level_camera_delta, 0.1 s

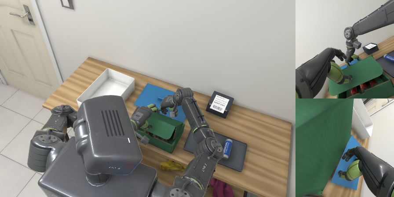R 142 1031 815, 28 95 10, -84 19 51, 42, tips 15 19 124, 23 75 125, 6 75 125, -10 40 66, -21 39 59. L 43 915 688, 44 80 41, -38 58 -72, 62, tips 16 -8 124, 24 -85 125, 6 -85 125, -10 -40 66, -21 -39 59. Base. Camera 1114, 1 75 66, 100 -2 0

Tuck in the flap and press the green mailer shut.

R498510496500499500499t500500500i500500500m500499500r500500500l500500500 L504505505t501500500i500500500r500500500l500500500 B500500500
